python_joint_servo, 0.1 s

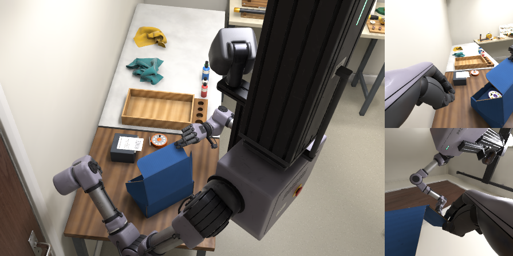R joints 5 22 89 129 -84 -120, 439 -127 273, 41 88 -24, -40 41 82, 2, tips 15 38 125, 21 56 125, 5 54 125, -12 43 56, -28 40 51. L joints 23 17 107 58 -92 -3, 536 204 322, -14 -43 -89, -85 52 -12, 0, tips 15 -41 123, 21 -51 125, 5 -49 124, -12 -42 60, -27 -39 54. Torso joints 762. Base. Camera -256 712 1562, 41 -54 -73, -76 -65 6
right.servo_j([0.090, 0.378, 1.550, 2.247, -1.470, -2.102])
right.gripper.move(0.002)
right.move_thumb(0.015, 0.038, 0.125)
right.move_index(0.021, 0.056, 0.125)
right.move_middle(0.005, 0.054, 0.125)
right.move_ring(-0.012, 0.043, 0.056)
right.move_little(-0.028, 0.040, 0.051)
left.servo_j([0.400, 0.303, 1.868, 1.018, -1.608, -0.057])
left.gripper.move(0.000)
left.move_thumb(0.015, -0.041, 0.123)
left.move_index(0.021, -0.051, 0.125)
left.move_middle(0.005, -0.049, 0.124)
left.move_ring(-0.012, -0.042, 0.060)
left.move_little(-0.027, -0.039, 0.054)
torso.move(0.762)
base.move(0.000, 0.000, 0.000)

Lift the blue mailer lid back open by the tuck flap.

right.servo_j([0.091, 0.377, 1.551, 2.246, -1.470, -2.101])
right.gripper.move(0.013)
right.move_thumb(0.015, 0.032, 0.124)
right.move_index(0.022, 0.062, 0.125)
right.move_middle(0.005, 0.062, 0.125)
right.move_ring(-0.012, 0.042, 0.059)
right.move_little(-0.028, 0.039, 0.053)
left.move_thumb(0.015, -0.043, 0.122)
left.move_index(0.021, -0.049, 0.124)
left.move_middle(0.005, -0.048, 0.124)
left.move_little(-0.027, -0.039, 0.055)
